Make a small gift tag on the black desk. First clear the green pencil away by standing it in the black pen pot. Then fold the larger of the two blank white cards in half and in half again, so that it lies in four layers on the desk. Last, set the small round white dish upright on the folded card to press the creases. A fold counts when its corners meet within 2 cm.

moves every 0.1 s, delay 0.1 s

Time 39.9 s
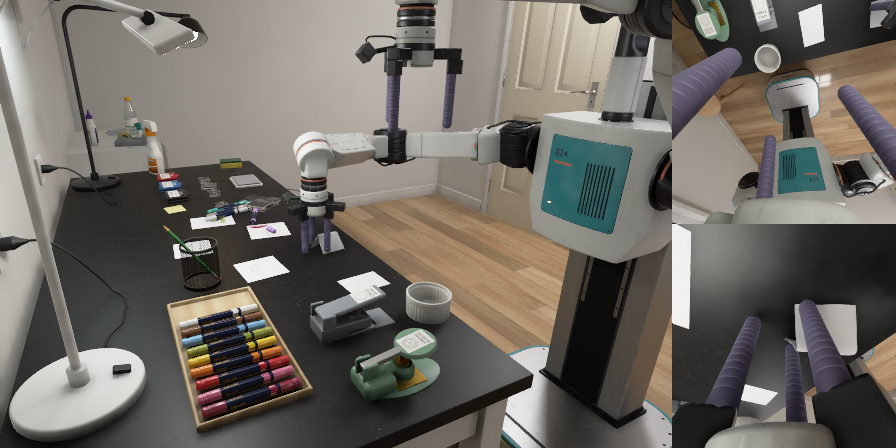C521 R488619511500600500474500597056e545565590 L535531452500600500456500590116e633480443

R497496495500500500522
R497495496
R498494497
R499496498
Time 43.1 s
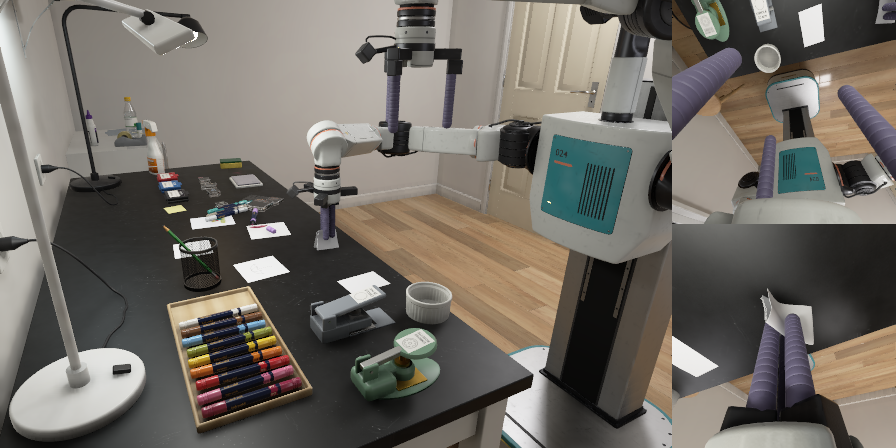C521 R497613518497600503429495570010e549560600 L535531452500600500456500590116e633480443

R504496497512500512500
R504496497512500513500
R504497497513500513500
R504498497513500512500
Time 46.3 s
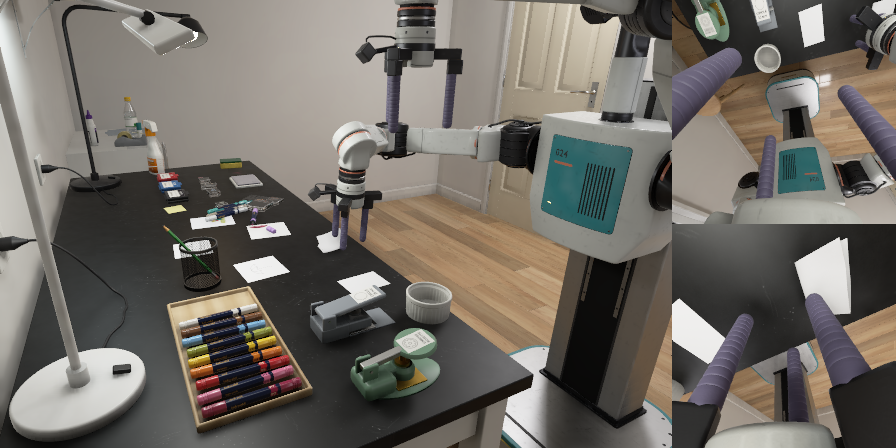C521 R508608507496600504429494570078e547560595 L536531452500600500456500590116e633480443

R484476517496500496500
R488483513498500497500
R494491506499500499500
hold
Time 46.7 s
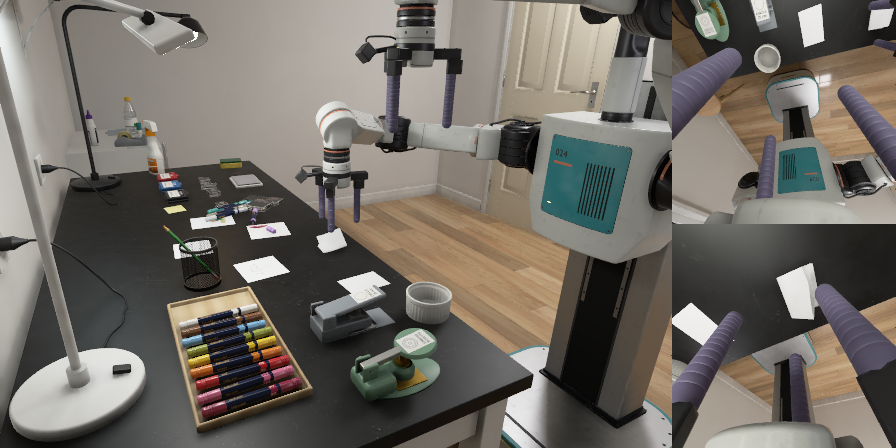C521 R502601513500600500429500570091e548556597 L535531452500600500456500590116e633480443

hold
hold
R507498491 L510499491
R514497480e493504487 L519499481
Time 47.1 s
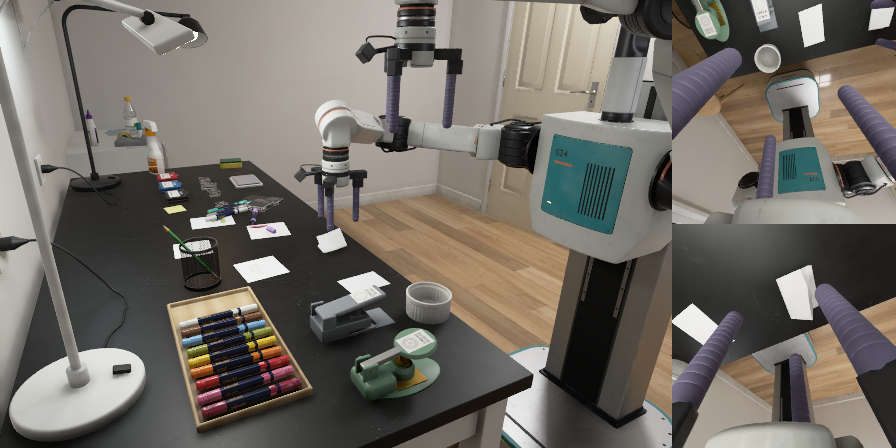C521 R503601512500600500429500570091e548556597 L537531451500600500456500590116e635479442

R522495468e489505479 L528498470
R526495461500500500505 L534499464
R528495457 L537499461
R529496457 L537499461
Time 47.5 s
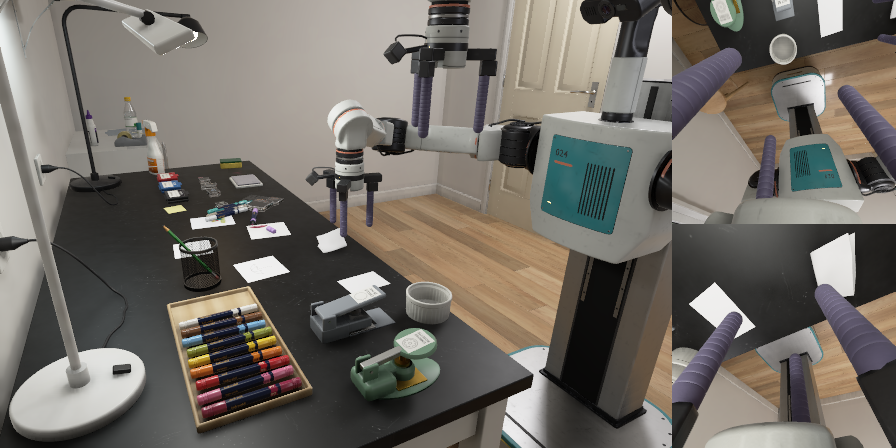C521 R513599496500600500429500570096e543557587 L550531436500600500456500590116e649472434

R528496457 L537499461
R528496457500500500504 L537499461
R528495456500499500500e491502461 L537499461
R528495457e493504459 L537499461e530500474
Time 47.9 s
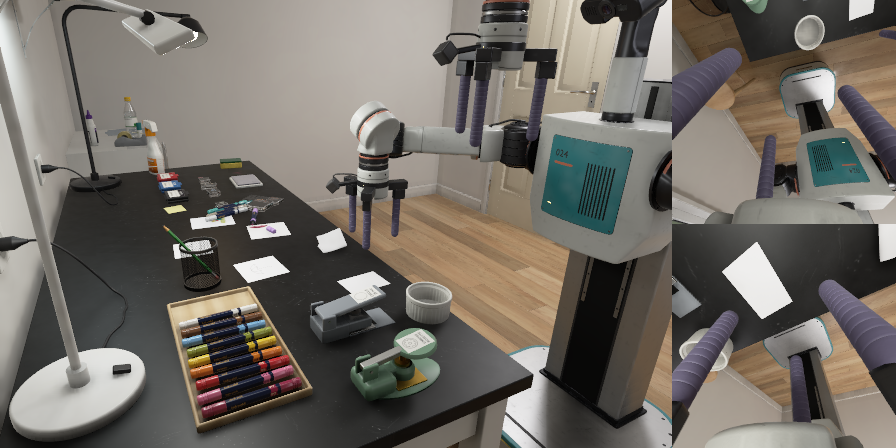C521 R525598477500600500428500570100e539557571 L566531419500600500456500590116e665470425

R526496461 L534499464e527505463
R523496465 L530499468e524512455
R522498466500500500505 L529499469e523517452
R523501465 L530499468e524521452
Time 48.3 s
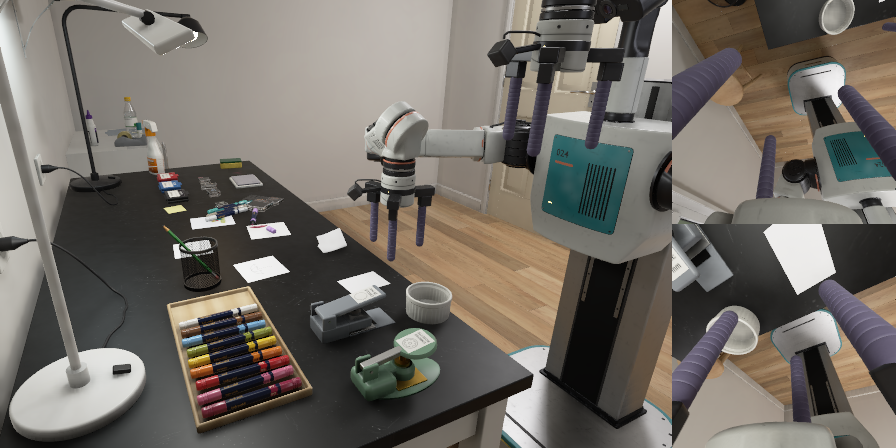C521 R536597460500600501428499570105e538557555 L580531404500600500456500590116e679474407

R524505464 L532499466e524525454
R524513465 L534499465e524529456
R521519468 L532499467e522530461
R515520477 L526499474e515525471
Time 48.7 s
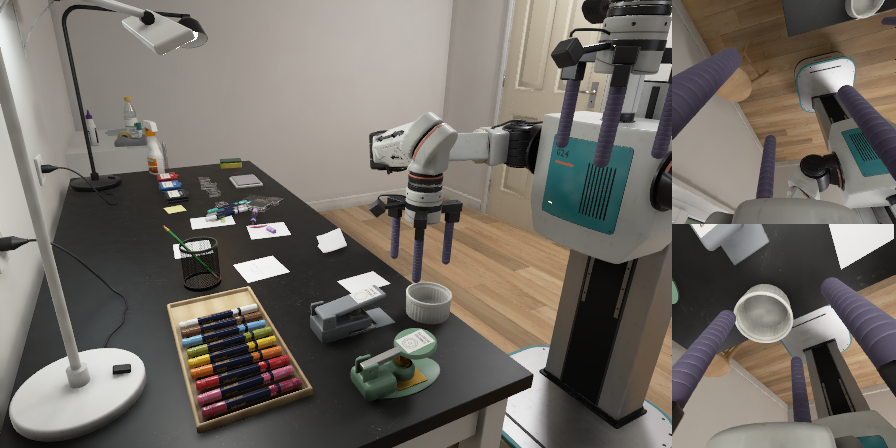C521 R546602445500600501428499570105e539561539 L594531389499600500456499590116e691486387

R510516487 L518499483e509517482
R504509496 L508498494e502508492
R501502500 L502498500
hold
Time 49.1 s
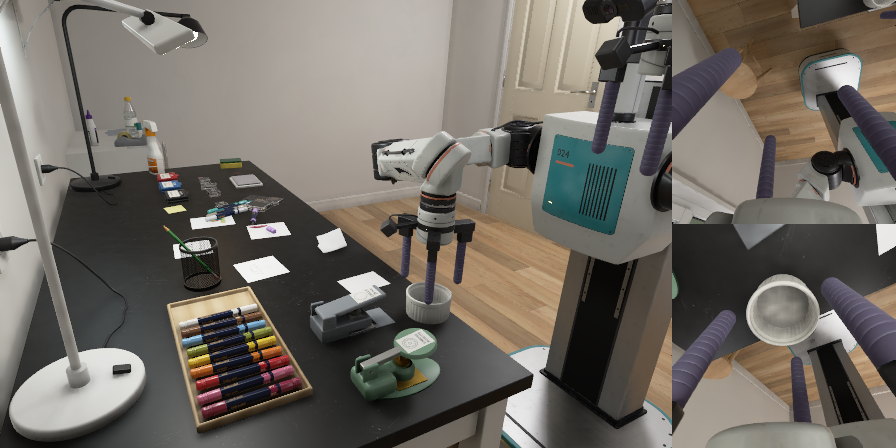C521 R548607441500600501428499570105e540564536 L598531384500600500456500590116e694491383

hold
hold
hold
R500499502 L501498503
R499499503
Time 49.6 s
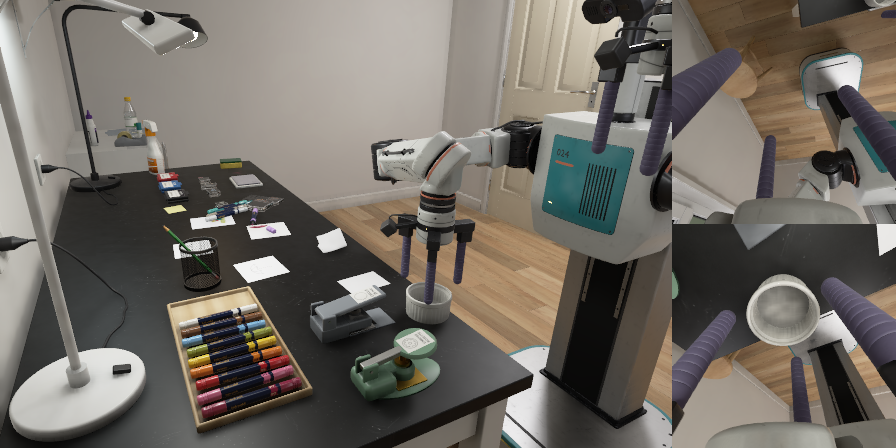C521 R548607441500600501428499570105e540564536 L598531384500600500456500590116e694491383

L501498503
hold
hold
R501501501 L501499501
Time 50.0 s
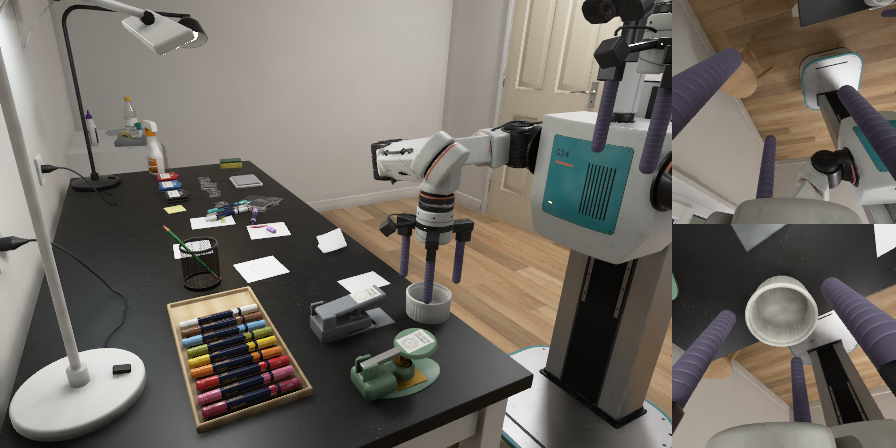C521 R548607441500600501428500570105e540564536 L599531384500600500456500590116e694491383

R501510500
R502520499
R501525499
R501523501
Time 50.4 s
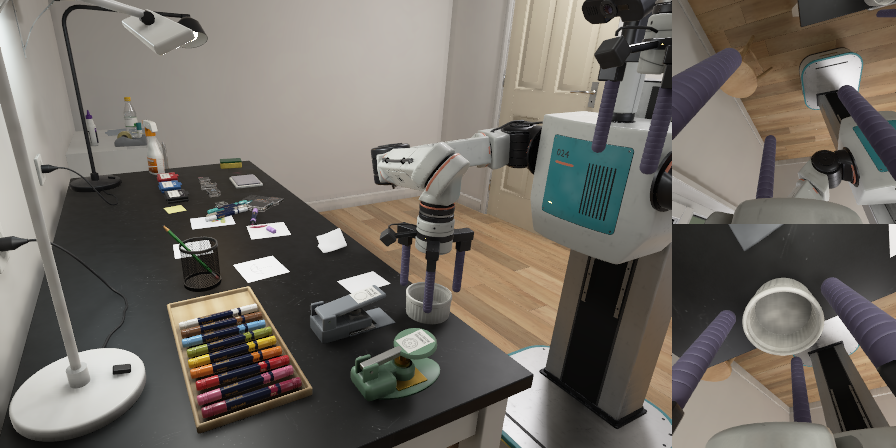C521 R548615440500600501428499570105e540569536 L599531384500600500456500590116e694491383

R501513502
hold
hold
R500498501499500500477
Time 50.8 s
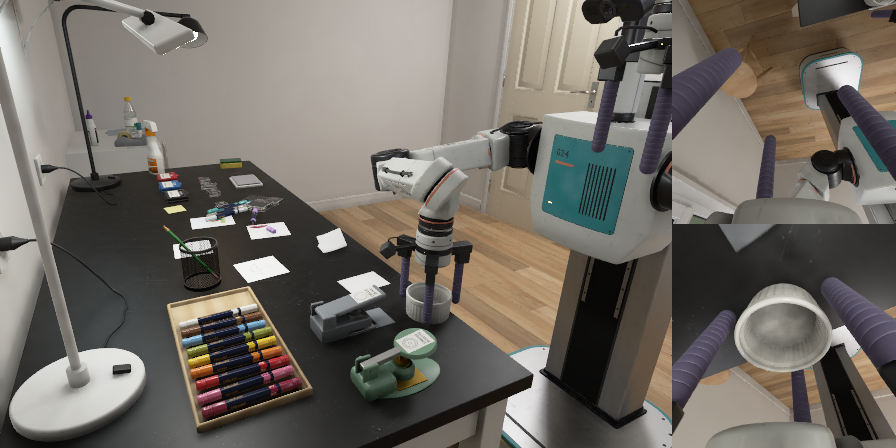C521 R548618441500600501428499570105e540571537 L599531384500600500456500590116e694491383

R500499501
hold
hold
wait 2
R501487501
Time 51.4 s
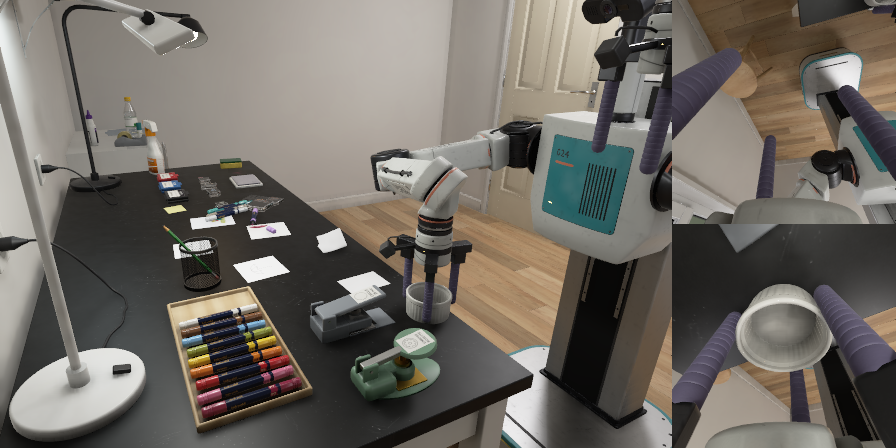C521 R548618441500600500428500570088e540571537 L599531384500600500456500590116e694491383

R500473501
R498458504
R495452511
R487461525
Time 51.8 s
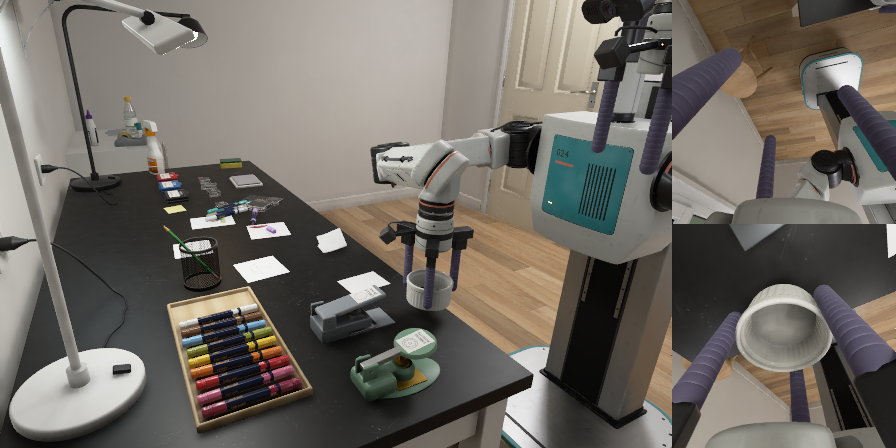C521 R548605442500600500428500570088e539561538 L599531384500600500456500590116e694491383

R479477539e495488534
R474489547e496497542
R473496549e499499544
R474499549e501498544
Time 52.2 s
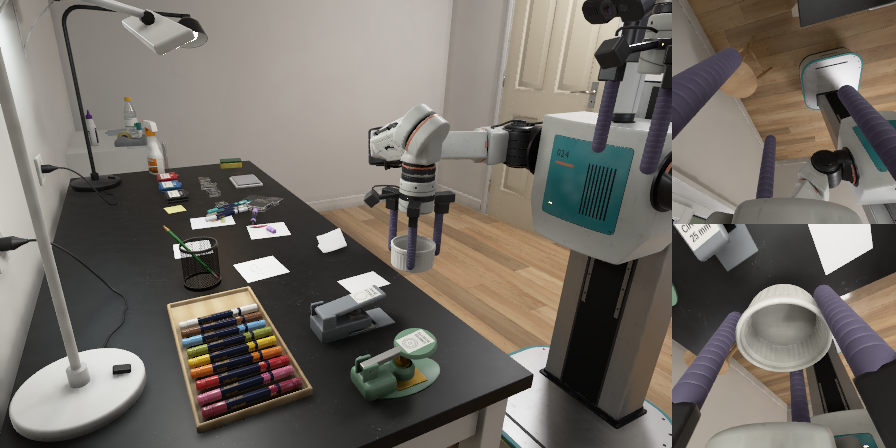C521 R538596459500600499428500570088e538558556 L598531384500600500456500590116e694491383

R474499549e504497545
R473498549e506497543
R473498549e508498541
R473498549e510497540
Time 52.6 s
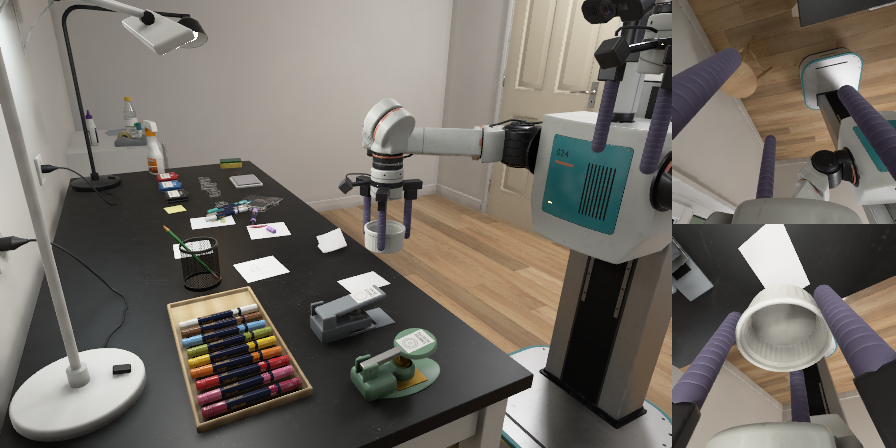C521 R526596480500600500428500570088e540557577 L599531384500600500456500590116e694491383

R473498548e511496536
R474498548e512498534
R474498548
R474499547
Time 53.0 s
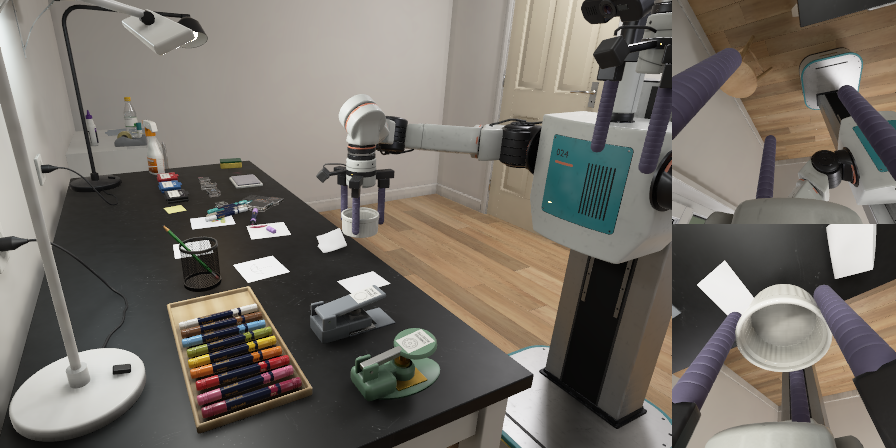C521 R514596501500600500428501570088e546556593 L598531384500600500456500590116e694491383

R476501544
R482506534
R488509523
R495506511
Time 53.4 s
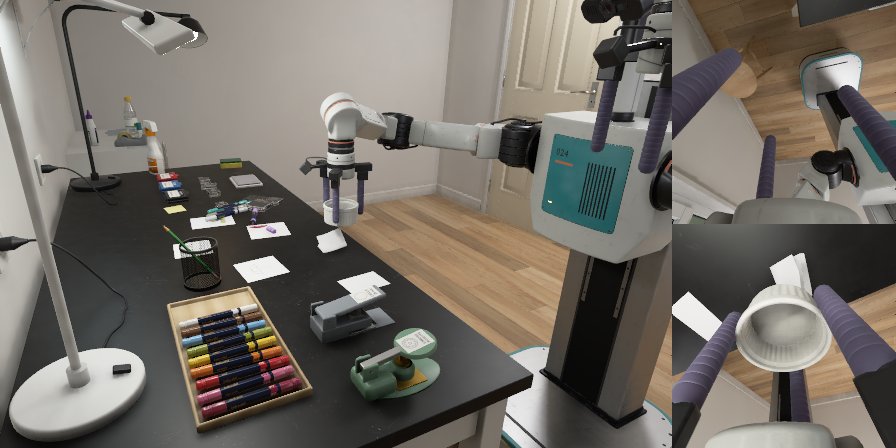C521 R504599518500600500428501570088e551556603 L598531385500600500456500590116e694491383

hold
R501498500
R501498500
hold
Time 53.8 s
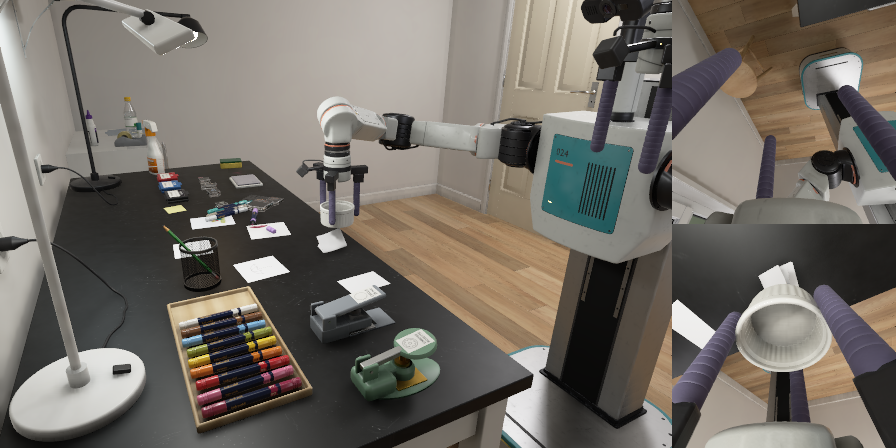C521 R503600520500600500428500570088e551556603 L598531384500600500456500590116e694491383

hold
R502498499
hold
hold
hold
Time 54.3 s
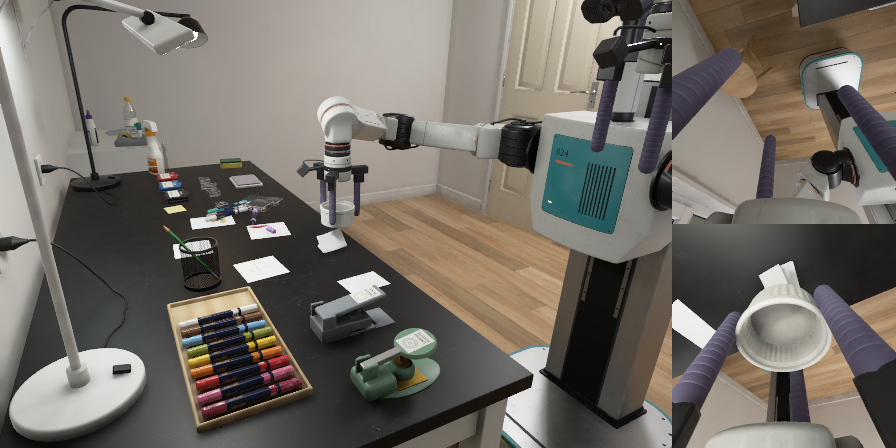C521 R503600520500600500428500570088e551556603 L598531384500600500456500590116e694491383

R500509500
R500519501
R499522504
R498520507
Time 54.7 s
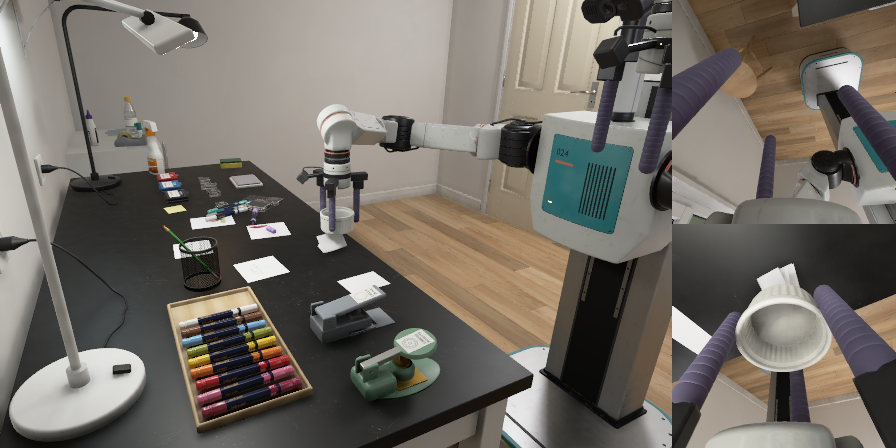C521 R503607520500600500428500570088e552559604 L598531384500600500456500590116e694491383

R499519507e503511504
R500517505e501511501
R500514503
R500512502
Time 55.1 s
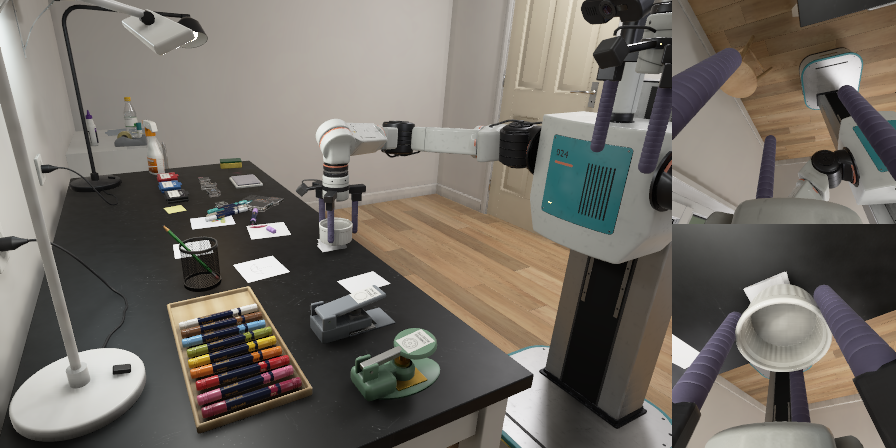C521 R502615522500600500428500570088e553563606 L598531384500600500456500590116e694491383

R500510501
R501508501
R501503501
R500500501501500500525
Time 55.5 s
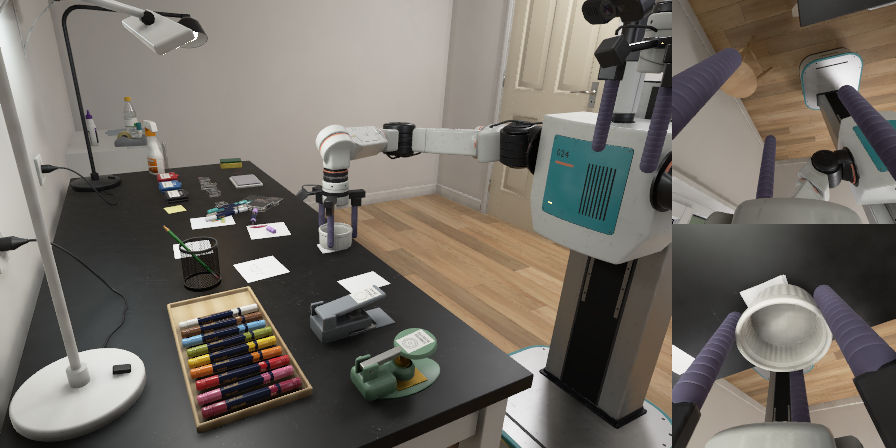C521 R502617522500600499428501570088e553563606 L599531384500600500456500590116e694491383

R500500501
R501500501
hold
hold
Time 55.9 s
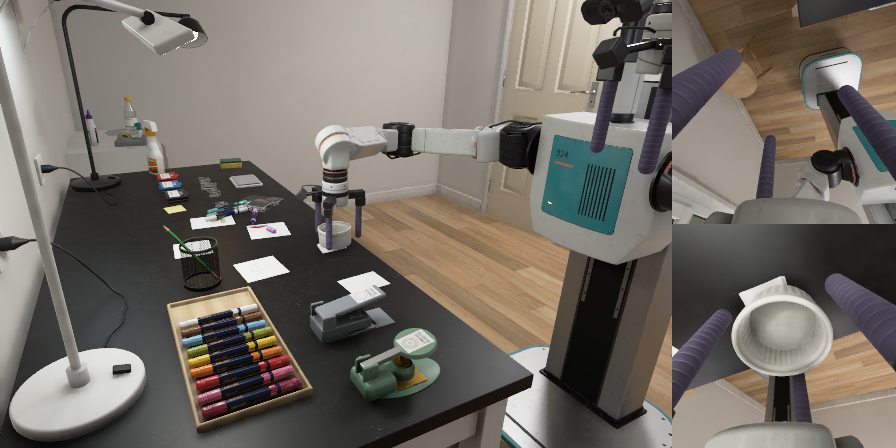C521 R502617523500600500428500570113e553563606 L598531384500600500456500590116e694491383

hold
hold
hold
R501487500
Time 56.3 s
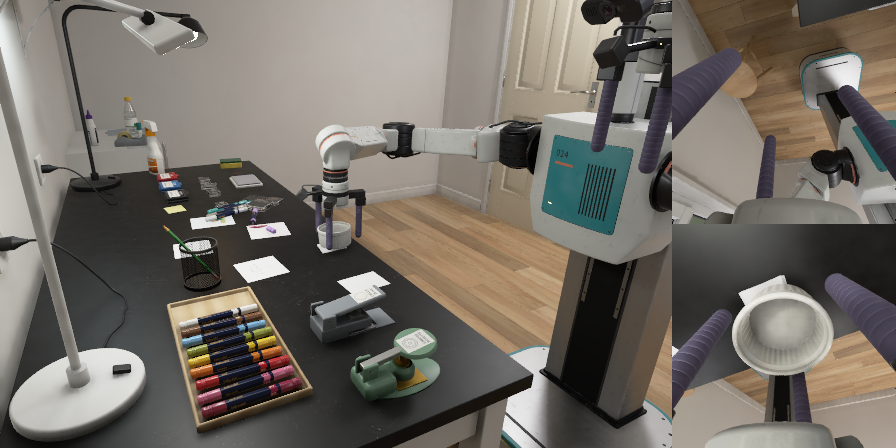C521 R502617523500600500428500570113e553563606 L598531384500600500456500590116e694491383

R501473500
R504459501
R509452502
R520452505
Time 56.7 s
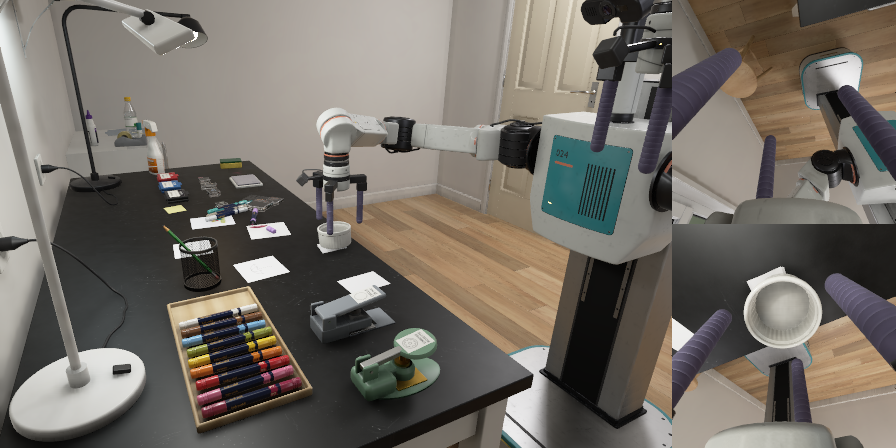C521 R504601523500600500428500570113e553557606 L598531384500600500456500590116e694491383

R531458507
R536462509e509490512
R537466509e508492510
R531474508
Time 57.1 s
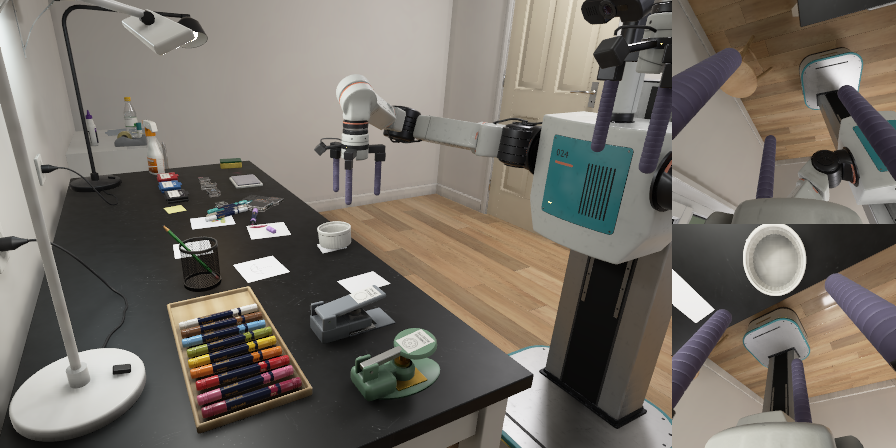C521 R518584527499600500428500570113e557551611 L599531384500600500456500590116e694491383

R523482505
R512491503
R504497501
hold
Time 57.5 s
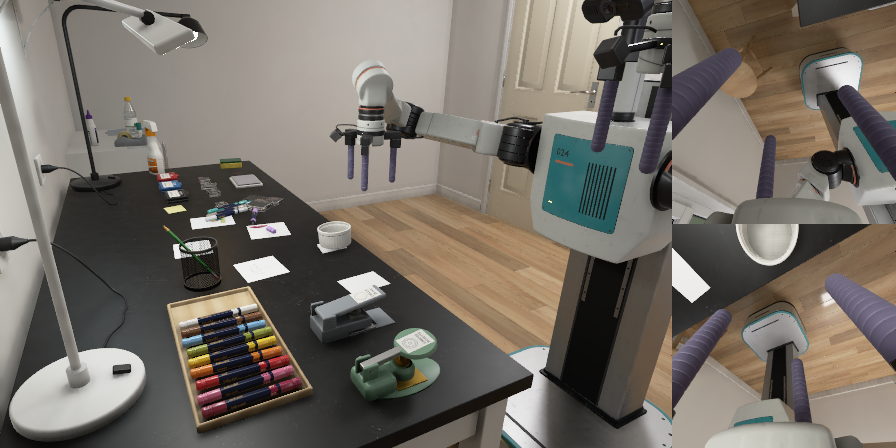C521 R524579528500600500428500570113e559550613 L598531384500600500456500590116e694491383

hold
hold
hold
hold
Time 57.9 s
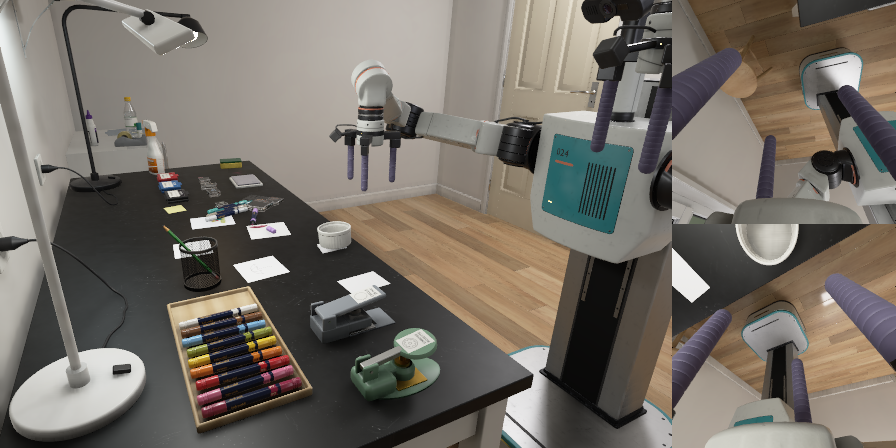C521 R524579528500600500428500570113e559550613 L598531384500600500456500590116e694491383

hold
hold
hold
hold
